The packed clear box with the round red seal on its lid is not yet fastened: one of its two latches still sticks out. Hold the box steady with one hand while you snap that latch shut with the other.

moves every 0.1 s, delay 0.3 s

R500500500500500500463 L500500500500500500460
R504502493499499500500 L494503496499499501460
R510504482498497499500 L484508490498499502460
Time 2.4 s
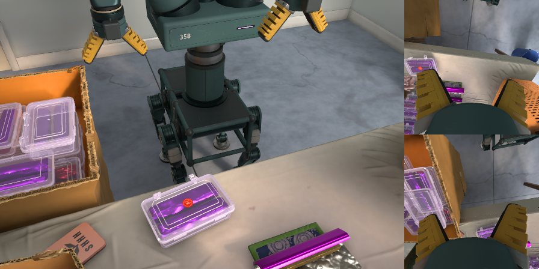C542 R447600428500600500595500531087e434493488 L545581417500600500595500531087e560504495

R516508469497496498500 L473514483496498502500
R520510461496495497500 L466519479495497503460
R524511457495493497500 L462522477494497504460
R525512455495492497500 L462524477493497505460
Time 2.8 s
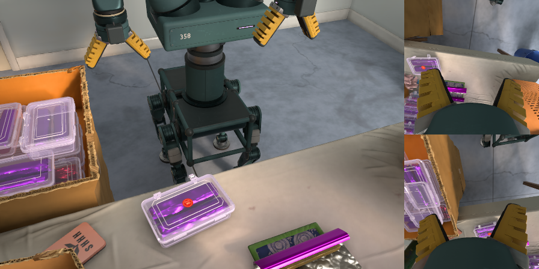C542 R450601422501600498594500534081e435494485 L541583414498600498595502532074e559505494

R524514456495493496500 L463525478493496505460
R524515457494493496500 L463527478493496505480
R523515458494492496500 L465529479493497505500
R524516457494492496500 L466530480493497505500
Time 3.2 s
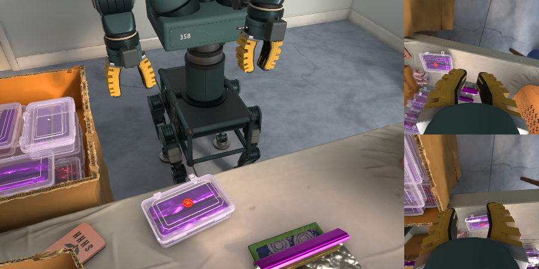C542 R460606403506600492590498543051e438503472 L524593404492599489592511537007e551512486

R523519457493492496500 L466532480492496505500
R522521458493491496500 L468535481492496505500
R522522459493491495500 L471536482492496505500
R522523460492490495500 L473537483492496505500
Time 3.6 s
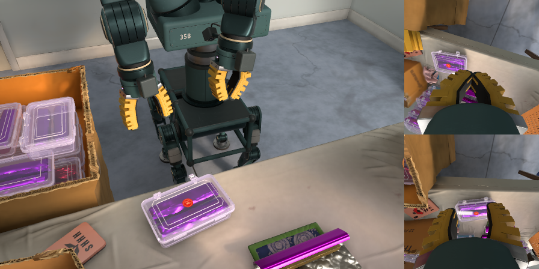C542 R471613384513598485584497554051e442515459 L509606395486597479589522540000e543522479

R520524462492490496500 L474538484492496505500
R518524466493491496500 L478536486493496505500
R514522473494492496500 L484530490494497504500
R510518480494494497500 L489524493495498503500
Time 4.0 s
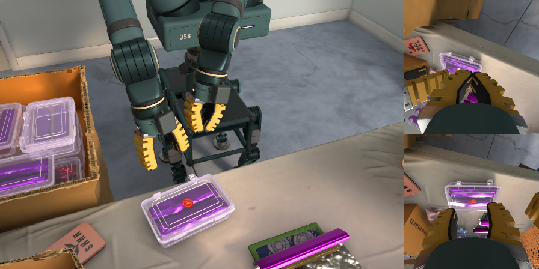C542 R480623367522595478575498566051e445532448 L496622388481592467585533542000e534535474

R506511488496496498500 L493515496
R502505495 L497506498
hold
hold
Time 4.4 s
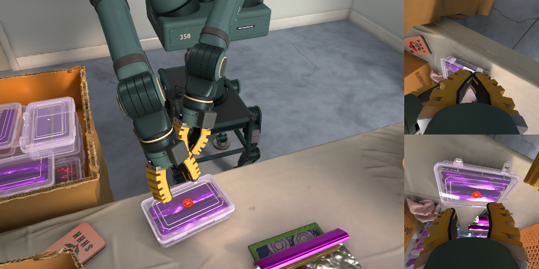C542 R486632356529592473568500574051e448548441 L489634384478589459581540543000e529546471

R500501500 L501501500
R502509498 L501505500
R504517496 L501509501
R504520496 L502512500500499500500
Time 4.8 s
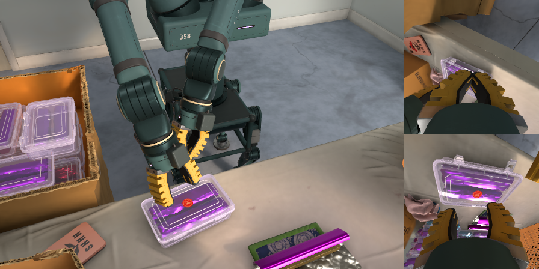C542 R486632355530592473567500574051e448550441 L488635384477588459581540543000e528548470

R502517497 L502513500
R501514499 L501514500
R501512499 L501514499
R501509499 L501513498
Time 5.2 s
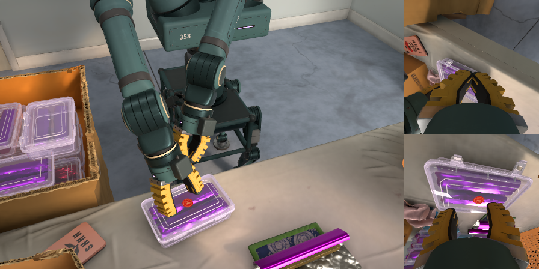C542 R487639354530592473567500574051e450556439 L489639384478588459581540543000e528550470

R500507500 L500513499
L500513499
L501512498
R500507501500499500497 L502510496
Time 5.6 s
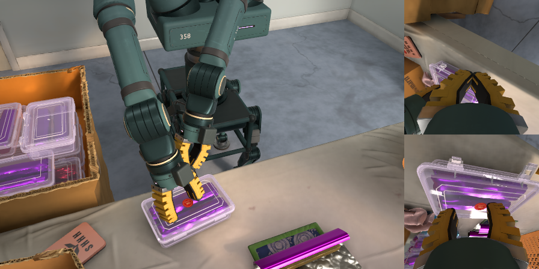C542 R487643353530591473567500574051e451560439 L490645383478588459581540543000e527555469

L502510495
L503508495
L503504495
L503502495
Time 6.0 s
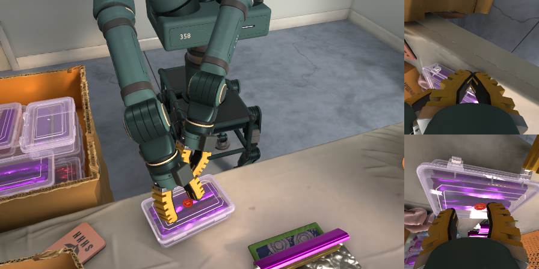C542 R487643353530591472567500574051e451560439 L490649382478588459581540543000e527560468

L502501495
hold
hold
R500505500 L498499502
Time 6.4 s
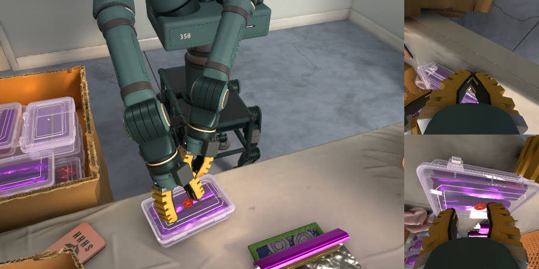C542 R487643353530591472567500574051e451560439 L491651380478588459581540543000e528564468

R500502500 L496497507
R500495501 L495490513
R499484501500500500536 L496480517500500500540
R494471502 L500468519500500500540
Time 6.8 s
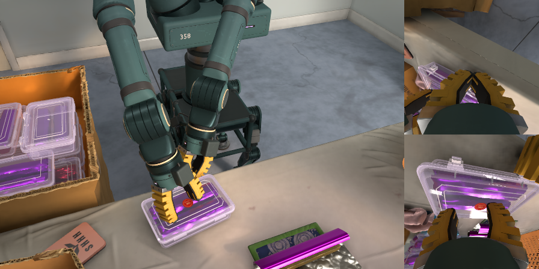C542 R487643353530591473567500574051e451560439 L491651381478588459581541543000e528563468

R487463504 L504460521500500500540
R480462507 L510458523500500500540
R476464510 L513460523501500500540
R475470511 L513466521501500500540
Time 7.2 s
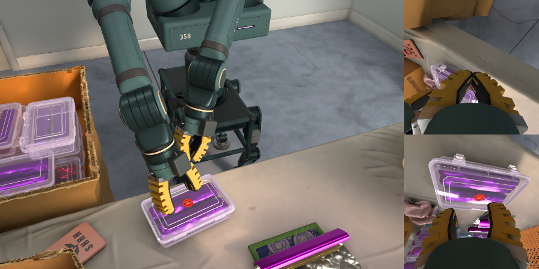C542 R486634354530591473567500574063e449554440 L490640389478588458581541543000e528549470

R476476510 L512472517500500500540
R483484508 L509481512500500500528
R489491505 L506488507
R495496502 L503495503
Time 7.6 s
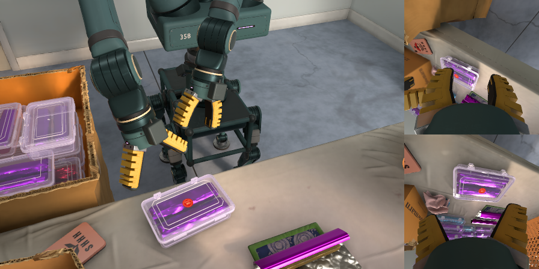C542 R475619358530591472567500574087e441541445 L495624398478588458580541543071e532528477

hold
L500500500
hold
hold
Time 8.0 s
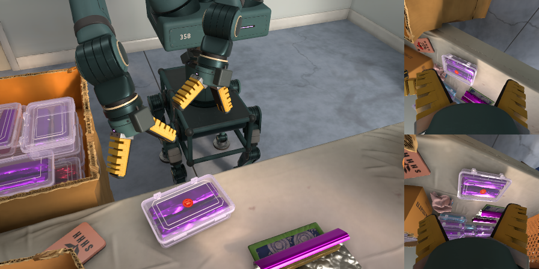C542 R471616360530591473567500574087e436536448 L498619401478588458580541543087e535521481

hold
hold
hold
hold
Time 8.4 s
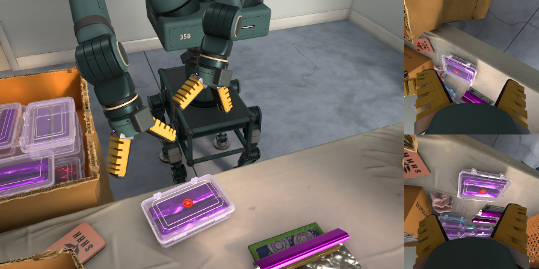C542 R471616360530591473567500574087e437536448 L498619401478588458580541543087e535521481

hold
hold
hold
hold
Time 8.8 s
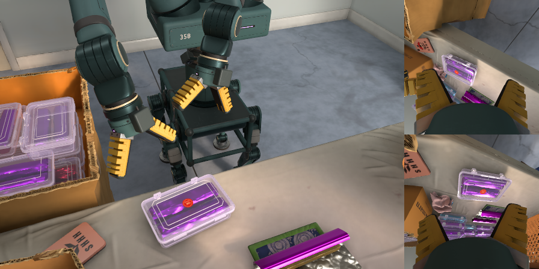C542 R471616360530591473567500574087e437536448 L498619401478588458580541543087e535521481

done
